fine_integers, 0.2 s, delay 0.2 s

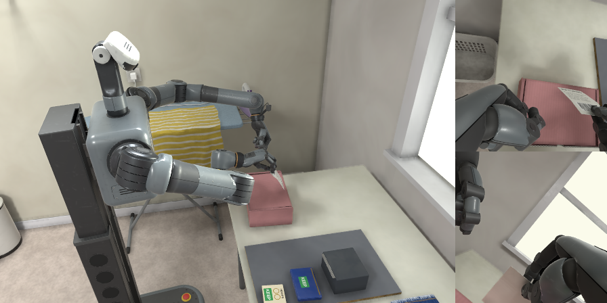R 576 109 211, 64 -8 -76, 76 -7 65, 0, tips 17 40 123, 24 53 124, 6 51 124, -12 46 121. L 566 241 214, -56 -64 -52, -63 -8 77, 0, tips 38 -63 102, 25 -42 65, 6 -40 65, -13 -37 59. Base. Camera 159 -996 1034, 18 83 -53, 97 -24 -5
57596,10950,21091,18889,17041,6116,0,1695,4005,12268,2406,5338,12401,560,5141,12367,-1249,4615,12052,56602,24130,21433,17785,-11590,-1641,0,3750,-6310,10210,2474,-4229,6466,560,-3984,6481,-1301,-3744,5929,0,0,0

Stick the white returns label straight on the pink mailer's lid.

56883,11753,19575,18656,17364,6226,0,1732,4973,11907,2398,4773,12187,560,4757,12163,-1266,4694,12051,56606,24128,21444,17787,-11591,-1640,0,3688,-6364,10127,2475,-4192,6469,560,-3985,6469,-1282,-3748,5918,17,0,-2
